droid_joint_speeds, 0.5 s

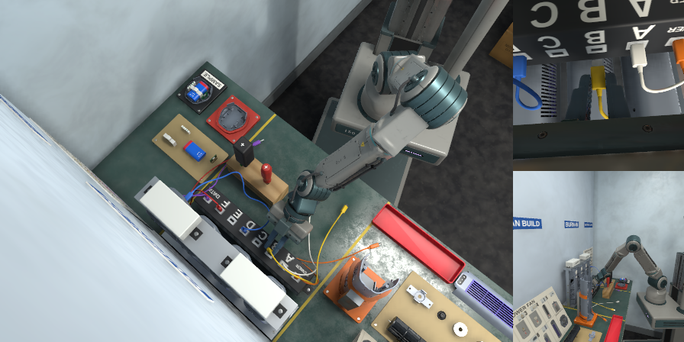R joints -22 35 -44 125 -37 -23 54, 605 -155 140, 68 -24 -69, 35 94 1, 15. Torso joints 464. Camera 804 -52 1351, -30 -17 -94, -37 93 -5

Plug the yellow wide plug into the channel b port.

[0.00, 0.08, 0.00, 0.00, 0.06, -0.06, -0.02, 1.00, 0.000]
